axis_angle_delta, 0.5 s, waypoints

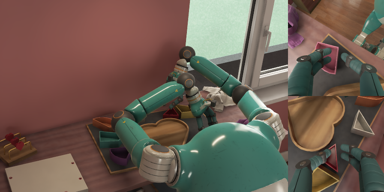R 589 -104 85, -20 47 -86, 88 47 5, 22, tips 0 -20 146, 12 19 147, -12 19 147. L 351 -165 82, -37 -36 -86, -51 85 -13, 22, tips 0 21 146, 12 -19 147, -12 -19 147. Base. Camera -900 895 1211, 74 -43 -52, -48 -87 5

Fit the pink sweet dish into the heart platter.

right position: 0.1 0.1 -0.3; rotation: -0.24 -0.84 0.49 0.6; gripper: 2.2; thumb: 0.0 0.0 0.0; index: 0.0 0.0 0.0; middle: 0.0 0.0 0.0
left position: 0.0 -0.1 -0.6; rotation: -0.09 -0.90 -0.43 0.5; gripper: 2.3; thumb: 0.0 0.0 0.0; index: 0.0 0.0 0.0; middle: 0.0 0.0 0.0
base: 0.0 0.0 0.0
